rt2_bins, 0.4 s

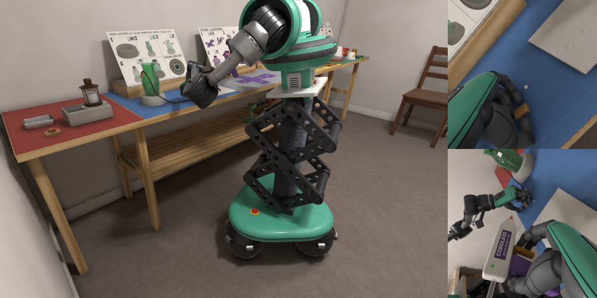R 425 -247 888, -71 70 -4, 64 63 -45, 49, tips 15 15 124, 24 79 126, 7 79 126, -10 41 62, -21 39 56. L 523 11 748, 1 1 -100, -83 55 -1, 15, tips 17 -26 107, 17 -68 108, 7 -43 74, -10 -40 66, -21 -39 59. Base. Camera -222 1031 1151, 42 -77 -49, -88 -47 0

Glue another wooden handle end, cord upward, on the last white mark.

0 128 128 128 128 128 128 166 128 128 128 128 128 128 128 128 128 128 128 128 128 128 128 129 128 128 128 128 128 236 128 124 127 128 132 128 128 128 128 128 128 128 128 128 128 128 128 128
